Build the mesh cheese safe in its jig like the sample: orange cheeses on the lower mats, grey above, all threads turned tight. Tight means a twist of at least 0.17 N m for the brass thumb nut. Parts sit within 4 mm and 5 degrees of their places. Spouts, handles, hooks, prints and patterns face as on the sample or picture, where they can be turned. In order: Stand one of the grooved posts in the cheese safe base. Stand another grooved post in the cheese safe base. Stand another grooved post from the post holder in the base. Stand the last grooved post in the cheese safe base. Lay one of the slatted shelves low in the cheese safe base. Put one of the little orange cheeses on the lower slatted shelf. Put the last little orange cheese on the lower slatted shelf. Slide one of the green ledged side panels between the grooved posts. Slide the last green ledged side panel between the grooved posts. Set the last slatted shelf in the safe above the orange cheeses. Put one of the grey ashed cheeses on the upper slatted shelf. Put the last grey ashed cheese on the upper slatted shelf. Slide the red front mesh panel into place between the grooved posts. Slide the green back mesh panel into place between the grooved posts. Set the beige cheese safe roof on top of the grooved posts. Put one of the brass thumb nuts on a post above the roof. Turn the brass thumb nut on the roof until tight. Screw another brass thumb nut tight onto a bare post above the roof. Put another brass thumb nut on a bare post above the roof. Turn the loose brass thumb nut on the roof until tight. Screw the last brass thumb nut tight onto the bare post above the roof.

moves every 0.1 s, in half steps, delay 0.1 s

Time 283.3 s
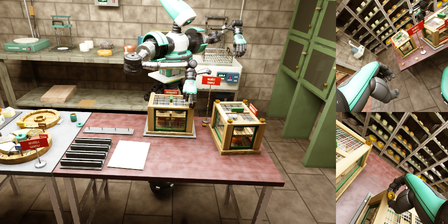C528 R538639539500600500495500400017t510531623i524562625m506565625r490543556l478542551e456586548 L624594658500600501487499599031t515476624i521430625m504430625r487429622l472427609e601582753

Rt505508498i499496499m500495498
Rt499500500i501500500m499500500
Rt499499500i500501500m500501500
Rt500499500i500502500m500501500
R496500501t501498500i499502500m500502500
Rt501495500i499504500m500504500r500499501
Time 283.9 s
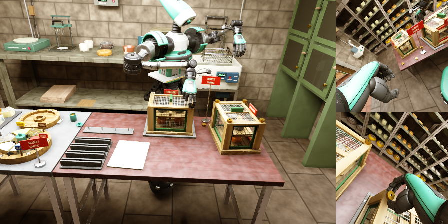C528 R538639539500600500494500400022t509528623i525565625m506567626r490543556l478542551e456586548 L624594658500600501487499599031t515476624i521430625m504430625r487429622l472427609e601582753

Rt503493501i499507500m500506500r500500503l500500503
Rt504495501i499508500m500503500r500499504l501498505
Rt504498501i499504500r500499503l501498506
Rr500498506l500499503
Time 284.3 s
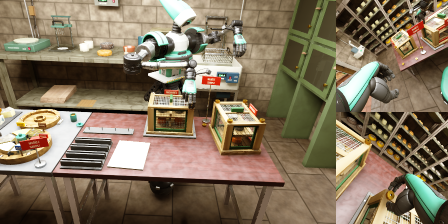C528 R538639539500600500494500400035t512522624i524572625m506572626r490542560l479541555e455586548 L624594658500600501487499599031t515476624i521430625m504430625r487429622l472427609e601582753

Rt502500500i500499500l500500502
Rr500499505l500500502
Rr500500502
Rr500500501
